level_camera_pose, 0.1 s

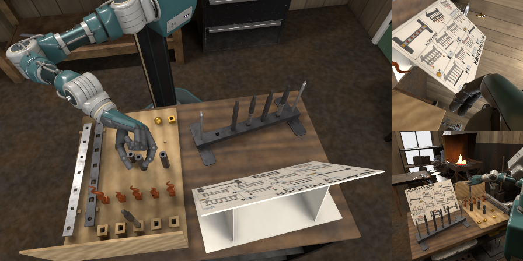R -166 581 271, 13 42 -90, 99 0 15, 24, tips 15 28 124, 24 66 125, 6 67 125, -9 40 66, -22 39 59. Base. Camera 823, -3 85 53, 100 4 0
R458645318513542410599500515024t500500500i500500500m500500500r500500500l500500500 B500500500

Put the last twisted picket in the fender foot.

R451647306513541410599500514029t499497501i501502500m500502501
